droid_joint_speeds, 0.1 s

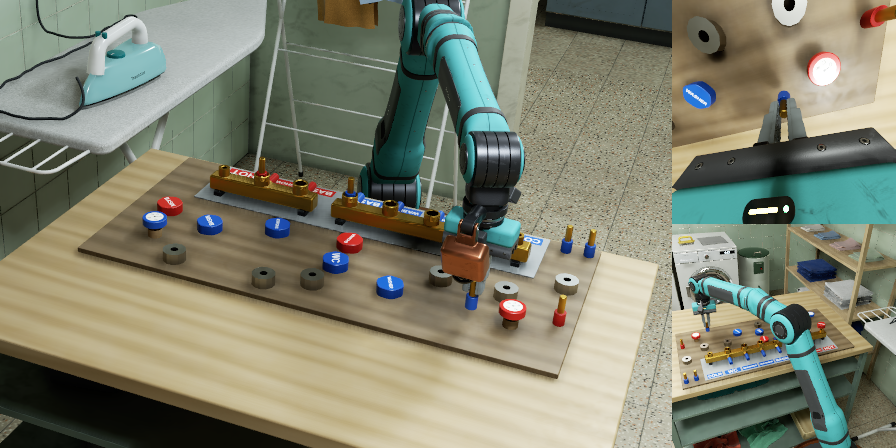R joints -36 25 72 0 83 29, 746 493 87, 0 0 -100, -11 99 0, 10. Base. Camera 2171 1005 1004, -77 -42 -48, -50 86 6

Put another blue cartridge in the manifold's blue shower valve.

[0.03, -0.41, 0.51, 0.00, -0.10, -0.07, 1.00, 0.000, 0.000, 0.00]
